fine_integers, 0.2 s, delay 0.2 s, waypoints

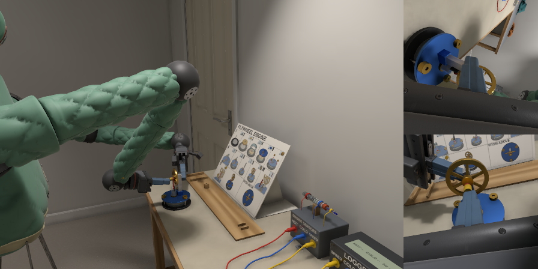R 595 176 106, 97 -5 -22, -5 -100 0, 0. L 670 183 108, -28 -84 -47, -15 -45 88, 0. Base. Camera 278 -965 615, 37 89 -26, 92 -40 -5
59510,17628,10621,24335,-648,19362,0,66988,18276,10800,20392,-3284,-1983,0,0,0,0

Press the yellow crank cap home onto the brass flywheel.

59226,17602,10670,24423,-597,19278,0,67031,18279,10831,20343,-3334,-2018,0,-55,0,0
